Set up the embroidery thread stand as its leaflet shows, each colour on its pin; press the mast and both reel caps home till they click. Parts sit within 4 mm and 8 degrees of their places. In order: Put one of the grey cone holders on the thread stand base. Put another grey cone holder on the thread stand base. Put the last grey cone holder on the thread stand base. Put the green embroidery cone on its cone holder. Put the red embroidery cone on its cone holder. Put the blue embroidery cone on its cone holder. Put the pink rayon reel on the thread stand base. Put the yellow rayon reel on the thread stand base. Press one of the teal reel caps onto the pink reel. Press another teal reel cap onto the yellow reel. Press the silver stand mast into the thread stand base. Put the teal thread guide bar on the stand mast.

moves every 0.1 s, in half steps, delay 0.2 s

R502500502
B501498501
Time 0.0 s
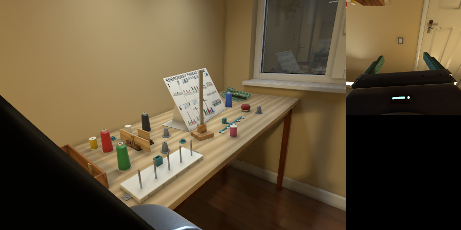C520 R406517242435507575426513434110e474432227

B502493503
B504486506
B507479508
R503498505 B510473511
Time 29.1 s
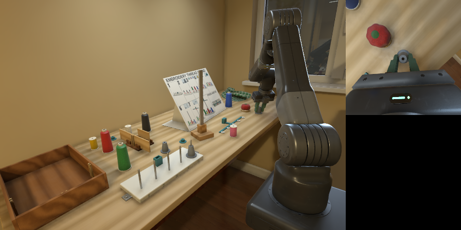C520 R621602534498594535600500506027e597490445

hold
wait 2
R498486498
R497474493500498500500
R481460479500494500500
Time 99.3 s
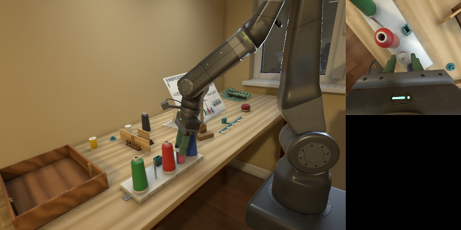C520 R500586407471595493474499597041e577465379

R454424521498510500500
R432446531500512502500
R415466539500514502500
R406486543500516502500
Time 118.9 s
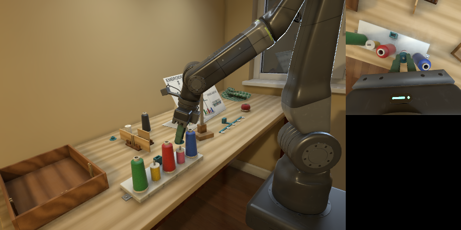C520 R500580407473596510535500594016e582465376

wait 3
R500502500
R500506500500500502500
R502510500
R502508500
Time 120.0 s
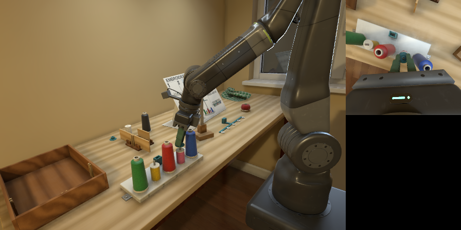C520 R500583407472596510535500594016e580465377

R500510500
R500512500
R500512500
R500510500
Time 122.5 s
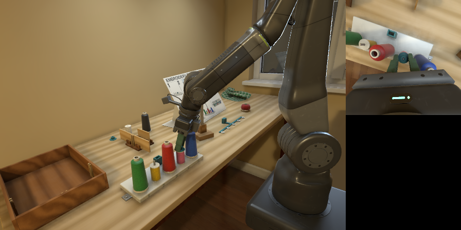C520 R500587407472596510535500594027e576465377

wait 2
R502488500
R500476502
R492464509500502502500
R481458517500502502515
R456462535500502500500
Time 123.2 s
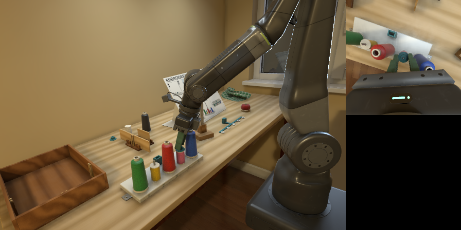C520 R499583407472596510535500594027e580465377

R435470552502504500500
R423482562502504500500
R420488566500504502500
R420494568500506502500
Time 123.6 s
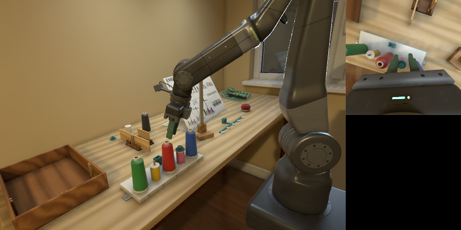C520 R489576416472595511537500593042e571466379

R420496566502506502500
R421496564502506502500
R423496564502506502500
R425498563502506502500
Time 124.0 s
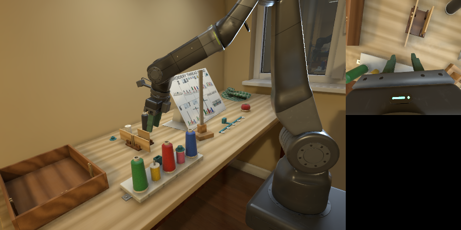C520 R471575430472595512541500591042e554471386

R427498561502506502500
R430496557502506502500
R434496556502506502500
R436498554502506502500
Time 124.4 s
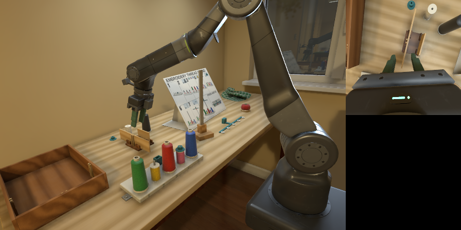C520 R454574444471595514545500589042e540478394

R439498551
R441498549502504502500
R443500549502504502500
R444506547502504502500
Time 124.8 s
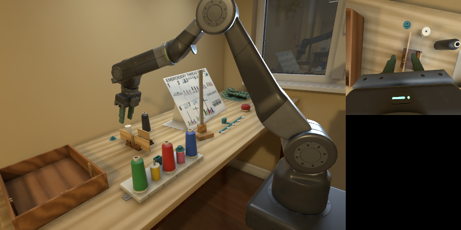C520 R438574457471594516549500587042e528487400

R446512546502504502500
R446522544502504502500
R448534542500504502500
R455556537500504502500
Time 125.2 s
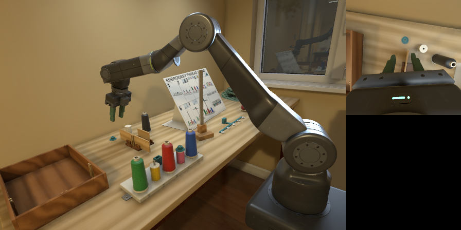C520 R427576466471594517551500586042e517498407

R465570531502504502500
R479568517
R493554507
R502534502
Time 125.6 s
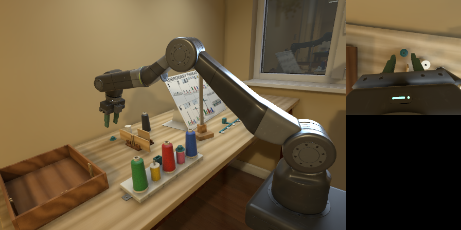C520 R417589474471594518553500585042e508511412

R502518500
hold
R502500498500502500500
hold
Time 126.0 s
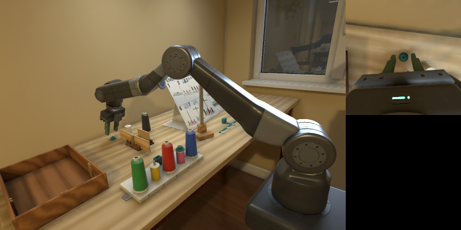C520 R417596474471594518553500585042e507513413

hold
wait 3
R502496500
hold
R502496498
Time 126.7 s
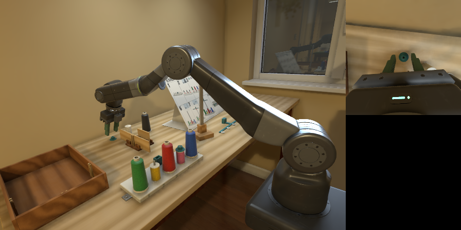C520 R417596474471594519554500584042e506513413

hold
hold
R502506498
R502516498500498500500
R502526498
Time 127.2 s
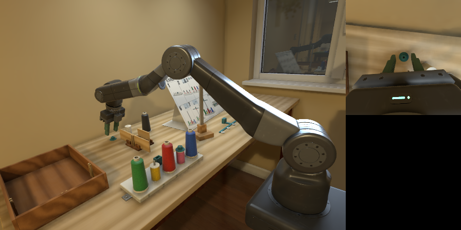C520 R417597474471594519554500584042e506513412

R502530498
R502524498
R502512498
R502502500
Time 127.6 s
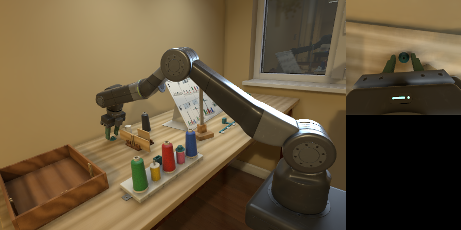C520 R417603473471594518553500585042e505515413

R502500500
R502498500500500500460
R502498500500500500460
R502498500500500500460
hold
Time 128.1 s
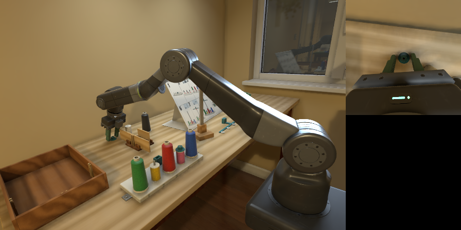C520 R417604474471594518553500585042e505515413

R502496498500500502463
hold
hold
hold
